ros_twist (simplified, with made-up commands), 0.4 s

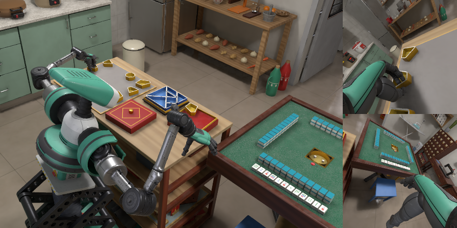R 393 -458 259, 1 1 -100, 94 -33 0, 96, tips 15 -12 123, 21 106 124, 4 106 125, -13 107 122, -28 104 102. L 476 758 37, 14 11 -98, -77 -62 -18, 13, tips 15 -33 124, 24 -61 125, 7 -62 125, -10 -40 66, -21 -39 59. Base. Camera -345 -1223 1194, 49 64 -58, 82 -57 6

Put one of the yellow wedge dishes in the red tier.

right_twist: {linear: {x: 0.000, y: 0.000, z: 0.000}, angular: {x: 0.00, y: 0.00, z: 0.00}}
right_gripper: {position: 0.096}
right_thumb: {thumb_x: 0.000, thumb_y: 0.000, thumb_z: 0.000}
right_index: {index_x: 0.000, index_y: 0.000, index_z: 0.000}
right_middle: {middle_x: 0.000, middle_y: 0.000, middle_z: 0.000}
right_ring: {ring_x: 0.000, ring_y: 0.000, ring_z: 0.000}
right_little: {little_x: 0.000, little_y: 0.000, little_z: 0.000}
left_twist: {linear: {x: 0.000, y: 0.000, z: 0.000}, angular: {x: 0.00, y: 0.00, z: 0.00}}
left_gripper: {position: 0.003}
left_thumb: {thumb_x: 0.000, thumb_y: -0.013, thumb_z: 0.000}
left_index: {index_x: 0.000, index_y: 0.013, index_z: 0.000}
left_middle: {middle_x: 0.000, middle_y: 0.013, middle_z: 0.000}
left_ring: {ring_x: 0.000, ring_y: 0.000, ring_z: 0.000}
left_little: {little_x: 0.000, little_y: 0.000, little_z: 0.000}
cmd_vel: {linear: {x: 0.000, y: 0.000}, angular: {z: 0.000}}
